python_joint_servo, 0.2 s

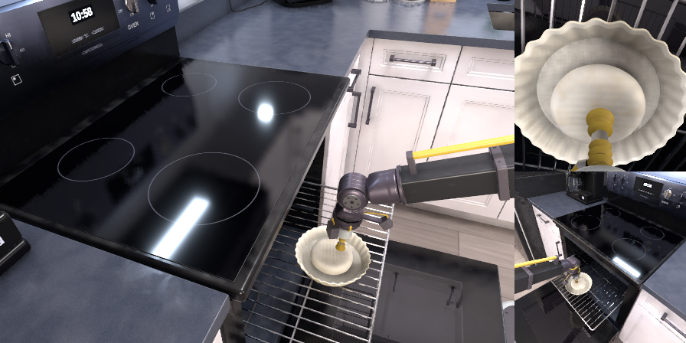R joints -6 68 129 145 0 -65 -22, 755 74 626, 5 0 -100, -48 88 -2, 40. Torso joints 602. Camera 690 705 1360, 32 -72 -62, -92 -38 -4
arm.servo_j([-0.105, 1.186, 0.129, 0.145, -0.003, -1.136, -0.392])
arm.gripper.move(0.040)
torso.move(0.602)

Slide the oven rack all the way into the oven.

arm.servo_j([-0.117, 1.150, 0.094, 0.110, -0.016, -0.984, -0.373])
